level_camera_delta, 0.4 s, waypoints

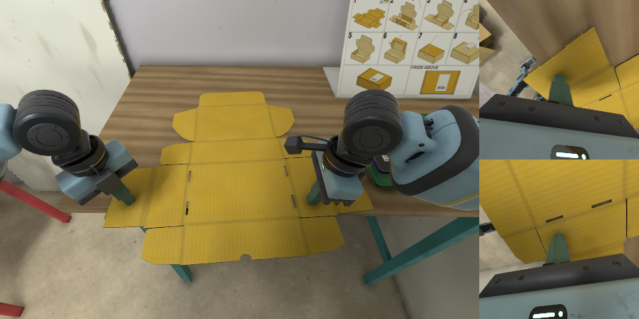R 152 414 243, -13 99 1, 1 -1 100, 0. L -233 414 243, 14 99 1, 70 -10 71, 0. Base. Head 0 50. Camera 1250, 0 77 64, 100 0 0

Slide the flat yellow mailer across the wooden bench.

R493507475498500500501 L495507512499500500500 B500500500 E500500
